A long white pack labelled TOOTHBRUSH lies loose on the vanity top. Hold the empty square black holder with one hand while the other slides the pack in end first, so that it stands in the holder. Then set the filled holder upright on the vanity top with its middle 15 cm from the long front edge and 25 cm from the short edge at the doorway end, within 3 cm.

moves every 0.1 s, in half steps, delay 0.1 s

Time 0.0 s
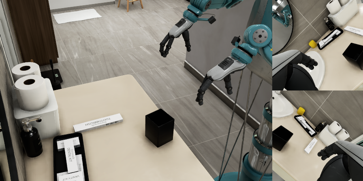C534 R541635523500600500408500461096t515488623i521606624m504606625e609597589 L563635442500600500592500539096t515512623i521394624m504394625e641623422

hold
Lt500501499i500498499
Lt500508497i500491496m500495498
Lt499515492i500485491m500486492
Lt500520488i500478485m500483489
Lt499517487m500485488
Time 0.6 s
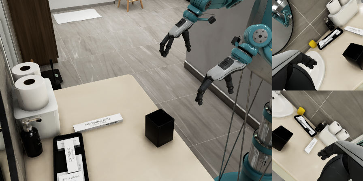C534 R541635523500600500408500461096t515488623i521606624m504606625e609597589 L563635442500600500592500538096t515522619i521386621m504385621e641623422

Lt500511490i500489490m500491492
Li500495494m500492493
hold
Lt501499500i500501500m500499499
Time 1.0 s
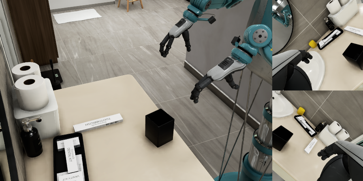C534 R541635523500600500408500461096t515488623i521606624m504606625e609597589 L563635442500600500592500538096t515536607i521371608m504372610e641623422

R493494495500494500500t500506501i500494501m500494500 L496492499504500502500t501494506i500509508m500508507e493498493
R479486487500482500500t500511501i500489501m500488500 L490478501507498505500t500488510i500512510m500512510e482496482
R466480480500472500500t500511501i500488501m500488500 L484462502513496508500t500489509i500512509m500512509e469492472
R457476474500466502500t500512500i500488500m500488500 L477452503519496510500t500491506m500505504e465490471
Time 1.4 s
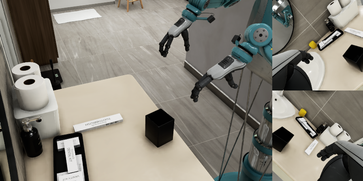C534 R538633522500600500411500453086t515496624i521597626m504598625e602594590 L561631443497600504592501539096t515529614i521380616m504379616e638622419

R455474472500462502500t500505501i500498500m500499500 L475450503521496511500t500497502i500503501m500501500e468490480
R457474472500462502500t500517501i500490501m500495500 L475452503523496511500t500495501i500509503m500504500e472490482
R457476472500464502500t500503500i500497500m500496500 L477454503523496511500t500503497i500500501m500502501e473488478
R455478472500464502500t500509500i500494500 L477456503521494513500t500501499i500498500e475488477
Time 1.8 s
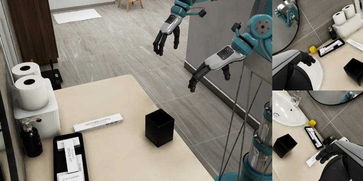C534 R529628516499600501427499431065t515509625i521587626m504591625e587587590 L556621444489598519591502542096t515521618i521388620m504384618e631620414

R455480472500464500500t501519497i500487499m500492499 L475460503521494513500t500496502i500499500e477488477
R455480472500462500500t500501500i500499500m500498500 L475464503521496511500t500484506i500509503m500505501e481488475
R455482472500462502500t500491499i500505499m500501500 L475466503521496511500t500499500i500499499m500500501e483488476
R457484472500464502500 L475468503523494513500t500504498m500499500e487490474
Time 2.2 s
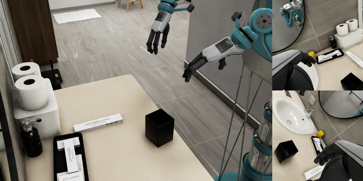C534 R519623510498600501449500414049t515518625i521580626m504585625e575586584 L551612445480592533589502546096t515515620i521391621m504387620e627617409

R457484472500464502500i500505500 L475472503523494513500e489492472
R455484472500462502500t500497500 L475474505523496513500e491492475
R455486472500462502500 L475476505521496513500e493490475
R457488472500464502500 L475480503521496511500e497490473
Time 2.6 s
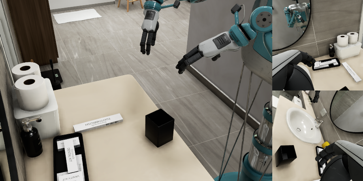C534 R509620504497600500474499404066t515506624i521588626m504587625e564588573 L545606447471584547587503550096t515521618i521385618m504384620e625615404

R457490474500464502500 L477482503521496511500e499492474
R455492474502462502500 L477486505523496513500e501494474
R455492472502462502500 L475488505523494513500e503496474
R455494472500464502500 L475490503521494513500e503494476
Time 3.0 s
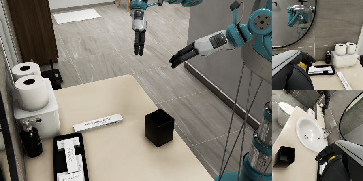C534 R500618499496600499501499400066t515506624i521587626m504587625e553586560 L539602448462572558585502553096t515521617i521385618m504384620e624614398

R455494472500464502500 L477494505521496513500e505494478
R455496474502464502500 L479498505521496511500e506496481
R461498477501466504500 L479500503517496508500e506496483
R468500480502472502500 L484500502515496508500e503496488
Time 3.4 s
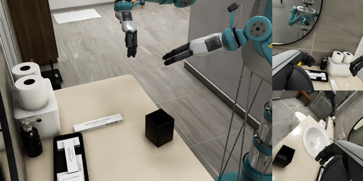C534 R490617493496600498528499404066t515506624i521587626m504587625e544579543 L534600449455560566583500556096t515521617i521385618m504384620e625613394

R479500487500482502500 L492500503509498505500e503500492
R491500495 L498500502
hold
hold
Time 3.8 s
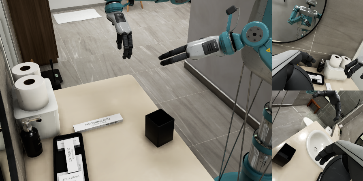C534 R487617490495600497539499408066t515506624i521587626m504587625e541575537 L532600450452555569582500557096t515521617i521385618m504384620e625612393

hold
R500502500 L500502500
R500508500e501510496 L500510500e502510500
R500518500e499522496 L500520500e500520500
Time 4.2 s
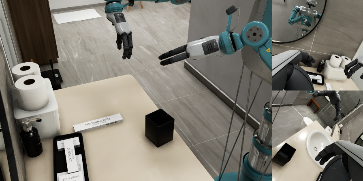C534 R487618490495600497538500408066t515506624i521587626m504587625e542576537 L532601450452555569582500557096t515521617i521385618m504384620e626613393

R500530500e499534496 L498528500e498530500
R500536500e498542498 L498534500e498538500
R500544500e498548498 L500542500e500542500
R500550500e498550498 L500550500e504546499
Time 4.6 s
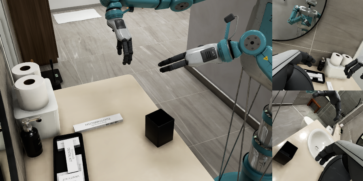C534 R487626490495600498538500408066t515506624i521587626m504587625e542584537 L532608450452555569582500557096t515521617i521385618m504384620e626621393

R500548500e498550498 L500548500e502544498
R500542500e498546500 L500542500e500544500
R500540500e498544500 L500538500e498542500
R500538500e496544501 L500538500e496542499
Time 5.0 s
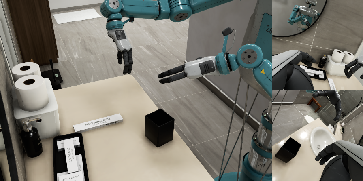C534 R487635490495600498538500408066t515506624i521587626m504587625e541595537 L532618450452555569582500557096t515521617i521385618m504384620e626630393

R500538500500500498500e496546501 L500540500e496544498
R500542500e496550501 L498542500e496546498
R500544500e498552502 L498544500e498546500
R500542500e498550504 L500542500e498544500
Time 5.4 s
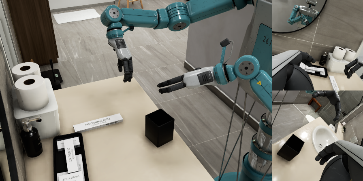C534 R487644490496600498538499408066t515506624i521587626m504587625e541605537 L532627450452555569582500557096t515521617i521385618m504384620e625639393

R500538502e498548504 L500538500e496544499
R500540500e496548503 L500538500e496544499
R498544500e498550504 L500542500e498544500
R500544500e496550503 L500542500e498544498
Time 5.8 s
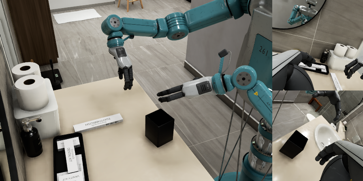C534 R487653490496600498538500408066t515506624i521587626m504587625e540616538 L532636450452555569582500557096t515521617i521385618m504384620e625649393

R500540500e498550504 L500540500e496544498
R500538500e496550503 L500538500e494544499
R500542500e496550503 L500542500e496546499
R500542500e495550505 L500542500e496546499
